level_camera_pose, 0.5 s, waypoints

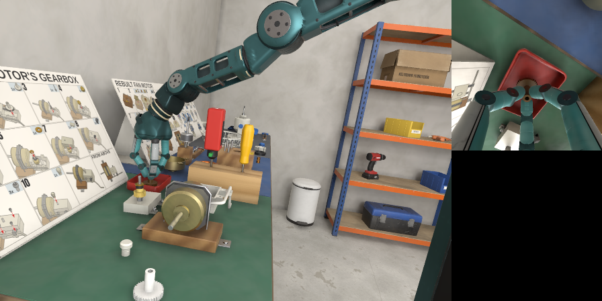R -169 237 748, 2 100 -1, 99 -2 -14, 8, tips 0 -12 152, 11 6 151, -11 6 152. Camera 1077, 3 20 98, 99 -13 0
R458559437502600499599498486008t500500500i500500500m500500500

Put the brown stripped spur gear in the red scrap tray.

R457560437502600499599498486000t500503499i497498498m504496497
